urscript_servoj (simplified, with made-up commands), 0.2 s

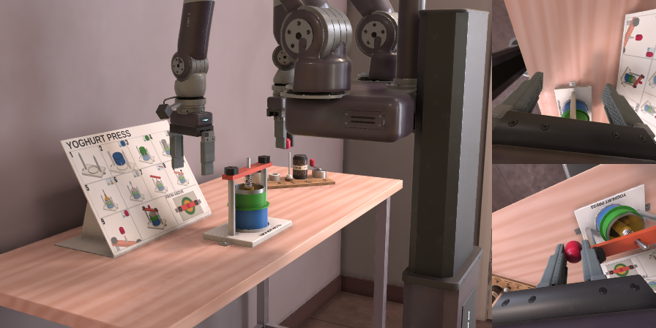R joints 3 29 20 130 -29 1 36, 322 -205 221, 0 -1 -100, 17 98 -1, 26. L joints -10 29 29 108 0 13 -96, 385 131 213, 0 0 -100, 96 -27 0, 94. Torso joints 936. Base. Camera -441 1308 506, 49 -85 -20, -86 -50 0
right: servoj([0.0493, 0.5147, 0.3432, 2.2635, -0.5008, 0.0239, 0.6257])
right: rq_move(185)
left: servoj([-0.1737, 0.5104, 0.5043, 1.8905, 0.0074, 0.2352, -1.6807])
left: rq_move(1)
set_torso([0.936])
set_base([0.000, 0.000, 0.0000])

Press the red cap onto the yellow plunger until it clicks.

right: servoj([-0.0716, 0.7002, 0.0121, 2.3988, -0.3857, 0.0335, 0.4694])
right: rq_move(255)
left: servoj([-0.1731, 0.5096, 0.5046, 1.8915, 0.0110, 0.2346, -1.6848])
left: rq_move(0)
set_base([0.000, 0.000, -0.0001])
